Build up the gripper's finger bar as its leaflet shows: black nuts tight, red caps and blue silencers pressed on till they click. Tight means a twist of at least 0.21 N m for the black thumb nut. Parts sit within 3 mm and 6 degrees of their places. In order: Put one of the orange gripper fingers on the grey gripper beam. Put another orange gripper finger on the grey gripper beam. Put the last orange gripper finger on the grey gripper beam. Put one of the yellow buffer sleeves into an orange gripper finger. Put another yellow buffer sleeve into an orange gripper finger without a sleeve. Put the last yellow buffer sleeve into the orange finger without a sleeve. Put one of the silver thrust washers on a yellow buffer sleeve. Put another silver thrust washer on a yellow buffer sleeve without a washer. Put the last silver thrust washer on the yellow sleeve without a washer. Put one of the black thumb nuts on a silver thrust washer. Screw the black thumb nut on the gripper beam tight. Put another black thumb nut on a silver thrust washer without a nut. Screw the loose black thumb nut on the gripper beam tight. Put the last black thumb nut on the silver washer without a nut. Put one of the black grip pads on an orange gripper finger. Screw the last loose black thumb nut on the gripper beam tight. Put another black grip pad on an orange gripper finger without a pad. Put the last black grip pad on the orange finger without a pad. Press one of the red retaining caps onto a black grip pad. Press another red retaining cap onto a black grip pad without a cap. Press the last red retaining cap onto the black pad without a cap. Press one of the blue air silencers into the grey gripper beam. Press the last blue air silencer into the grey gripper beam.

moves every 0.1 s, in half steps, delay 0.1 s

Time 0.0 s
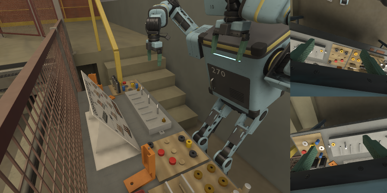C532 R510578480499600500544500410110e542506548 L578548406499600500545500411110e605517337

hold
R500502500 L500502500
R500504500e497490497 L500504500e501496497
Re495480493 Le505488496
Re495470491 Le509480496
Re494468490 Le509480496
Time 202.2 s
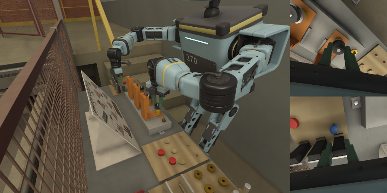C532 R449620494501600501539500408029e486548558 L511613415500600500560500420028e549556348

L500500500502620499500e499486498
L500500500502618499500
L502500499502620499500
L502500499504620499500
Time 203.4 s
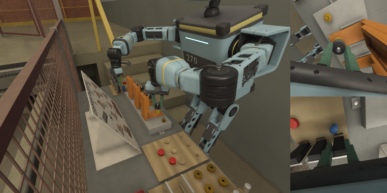C532 R449620494501600501539500408029e486548558 L511613415500600500411500545028e548551348

L499500498500614500500
L499500498500586500500
L499500498500556500500
L499500498500542500500
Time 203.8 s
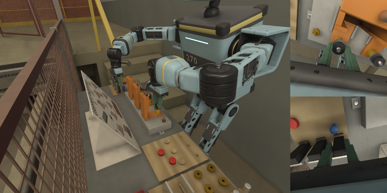C532 R449620494501600501539500408029e486548558 L511613415500600500457500590028e548549348

L499500498502540499500
L499500498502540499500
L499500498500538500500
L499500498500528500500
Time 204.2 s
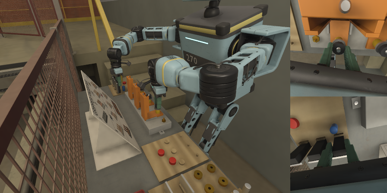C532 R449620494501600501539500408029e486548558 L511613415500600500484500599028e548549348

L499500498502520499500
L500500500500498500500
hold
hold
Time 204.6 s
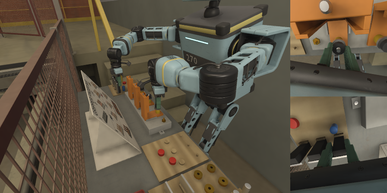C532 R449620494501600501539500408029e486548558 L511613415500600500488500599027e548549348

hold
hold
L500500500500504500500
L500500500500510500500
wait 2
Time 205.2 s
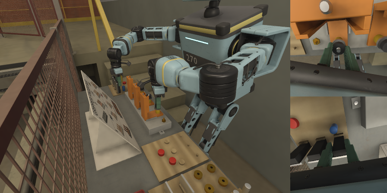C532 R449620494501600501539500408029e486548558 L511613415500600500490500600027e548549348

L500500500500504500515
hold
hold
hold
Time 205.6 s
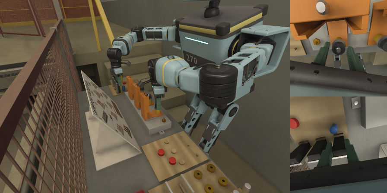C532 R449620494501600501539500408029e486548558 L511613415500600500492500600042e548549348

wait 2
R500486500 L500486500
R499468498 L501472497
R501440491 L503464492500488500500
R504422477 L508466486500472500500
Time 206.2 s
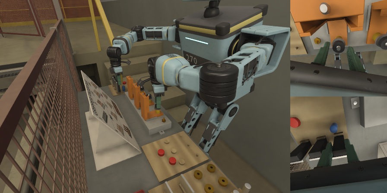C532 R449616494501600501539500408029e486546559 L511610415500600500491500600042e549547347

R507420452 L515474471500450500500
R512434431e479470450 L522484457500430500500e535486467
R515450415e475472435 L524488452500418500500
R515458406e476476426 L526486449498412501500
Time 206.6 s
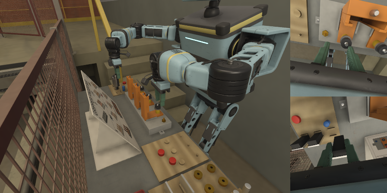C532 R451600482501600501539500408029e482539549 L515604408500600500451500587042e556544341

R519464405e479480422 L527488449499410498500
R522464406 L525488448499410498500
R527464408 L525488448498410501500
R534464410 L527488449498410501500
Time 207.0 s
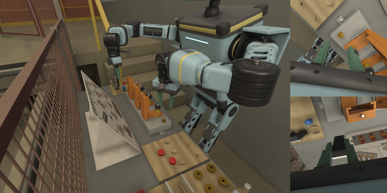C532 R455592461501600501539500408029e478535532 L520602397500600500407500537042e567543333

R542462415 L527488449500410500500
R548462417e500474427 L526488449499410498500e554490473
R553464420e504472428 L526488449499410498500e553488475
R557464425 L526488449498412501500e557492476
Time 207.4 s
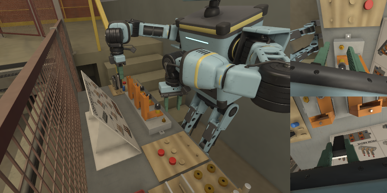C532 R464584442501600501539500408029e478530516 L526599386500600500405500470042e579541327

R563464431 L527486449498412501500e557496480
R569464433 L528486451499412498500e556496483
R572466436 L526488449499410498500e556496485
R575466439 L526488449498410501500
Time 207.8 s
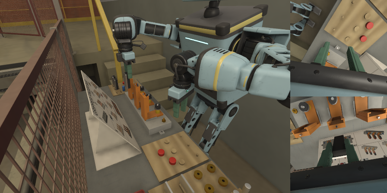C532 R479576427501600500539500408029e481526502 L532596375500600500444500417042e591541323

R576466441 L526488449498410501500
R573472444 L526488449500412500500
R557488453 L525490454499418498500
R542506465 L521494460497430499500
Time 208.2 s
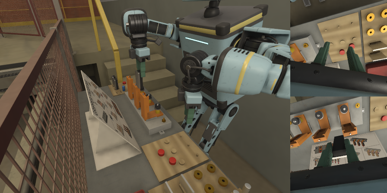C532 R495570414501600500539500408029e486522489 L537594364500600500508501400042e603541321

R524522480 L513508473498452501500
R510528492 L508520486500474500500
R502520499 L502518495500490500500
Re502496499 L499506498
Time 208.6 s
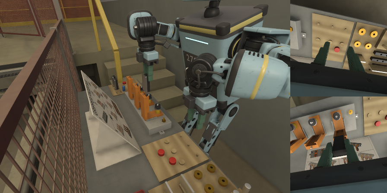C532 R499574411501600500539500408029e487525486 L540596359500600500539500408042e608543321

R500500500
hold
hold
hold
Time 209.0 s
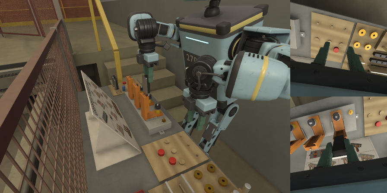C532 R499575411501600500539500408029e487524486 L540596358500600500539500408042e608542321

hold
R500502500
R502508499502498499500
R502512499
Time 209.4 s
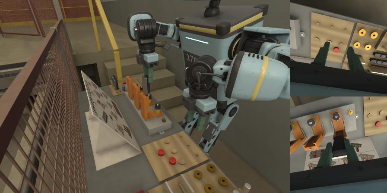C532 R499576410501600501540500408029e487524486 L540596358500600500539500408042e608542321

R500512500
R500510500
R500510500
hold
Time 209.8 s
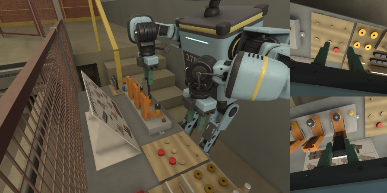C532 R499578410501600501540500408029e487526486 L540596358500600500539500408042e608542321

hold
hold
R501518502
R501538502
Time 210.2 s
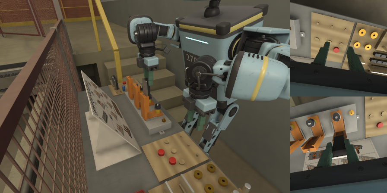C532 R499580410501600501540500408029e487527486 L540596358500600500539500408042e608542321

R500548500
R500550500
R502550499
R502548499e496520500
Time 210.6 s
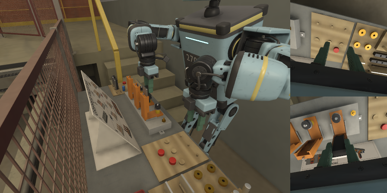C532 R499591410501600501540501408029e486533486 L540596358500600500539500408042e608542321

R501542502e497514499 Le498494501
R501532502
R500514500
hold
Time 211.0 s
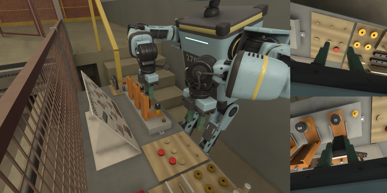C532 R499598411501600501540501408029e485535485 L540596358500600500539500408042e608541321

hold
hold
R502500499500500500514
R502500499500500500513
hold
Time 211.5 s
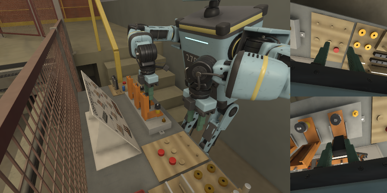C532 R499598410501600501540501408042e485536485 L540596358500600500539500408042e608541321

hold
hold
hold
R498476501 L485514499
R499452503 L465528498
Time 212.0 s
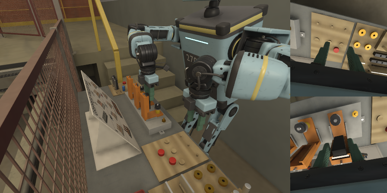C532 R499596410501600501540501408042e485535485 L539597358500600500539500408042e607542321

R496444512 L446542499
R492452529500500500500 L433552498
R485474555 L426558498
R481500578e476492576 L426558498
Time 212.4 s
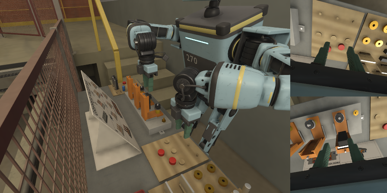C532 R498586417501600501540500408042e483530492 L525608358500600500539500408042e593545323

R476516595 L427558500
R475518602 L433552498
R473524607500500500500 L448542499
R469524604 L463526499
